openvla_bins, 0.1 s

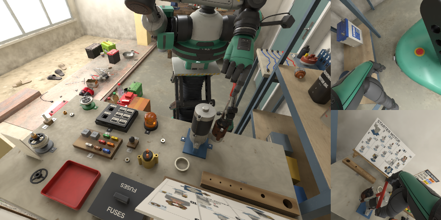R 220 -82 489, -4 72 69, -28 65 -70, 54, tips 15 0 124, 15 93 125, 6 45 63, -10 43 56, -22 42 51. L 499 157 1338, -3 30 95, -4 -95 30, 96, tips 15 12 123, 21 -106 124, 4 -106 125, -13 -107 122, -28 -104 102. Base. Camera 1447, 1 -72 -70

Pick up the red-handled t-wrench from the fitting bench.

128 128 129 128 128 128 104 128 128 128 128 128 128 128 128 128 128 128 128 128 128 128 128 128 128 128 128 128 255 128 128 128 128 128 128 128 128 128 128 128 128 128 128 128 128 128 128
